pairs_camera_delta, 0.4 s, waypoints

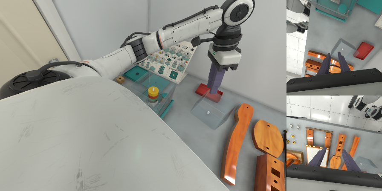R 498 270 176, 13 51 85, -79 -47 40, 67. L 292 -32 439, 20 73 65, 17 -68 71, 30. Base. Head 54 49. Camera 569, 0 -66 -75

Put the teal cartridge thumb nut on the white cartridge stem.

R: position x=+0 y=+0 z=+0 rotation rx=-0.1 ry=+0.1 rz=+0.0 | L: position x=-92 y=-38 z=+33 rotation rx=-2.3 ry=-20.1 rz=-18.2 | base forward=+0 left=+0 turn_left=+0.0
